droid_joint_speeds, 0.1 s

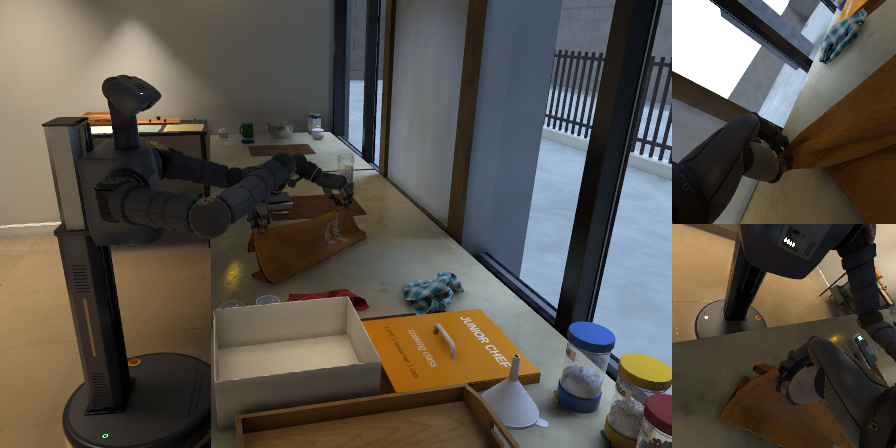R joints 93 43 -81 101 124 -92 -73, 431 -136 147, 7 -8 -99, -70 70 -11, 0, tips 16 40 123, 21 56 125, 3 53 125, -12 49 122, -28 51 109. L joints 62 31 -49 87 41 -55 4, 723 140 123, 47 4 -88, -74 57 -36, 2, tips 15 -39 123, 22 -57 125, 4 -57 125, -13 -52 122, -28 -55 109. Torso joints 560. Base. Camera 466 -1576 707, 12 93 -35, 99 -13 1

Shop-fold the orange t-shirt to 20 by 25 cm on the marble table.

[-0.08, 0.02, -0.04, 0.35, -0.22, 0.26, 0.19, 1.00, 0.000, 0.000, 0.000, 0.000, 0.000, 0.000, 0.000, 0.000, 0.000, 0.000, 0.000, 0.000, 0.000, 0.000, 0.000, -0.20, 0.17, 0.05, 0.21, -0.04, 0.12, 0.06, 1.00, 0.000, 0.000, 0.000, 0.000, 0.000, 0.000, 0.000, 0.000, 0.000, 0.000, 0.000, 0.000, 0.000, 0.000, 0.000, -0.002, 0.000, 0.000, 0.00]
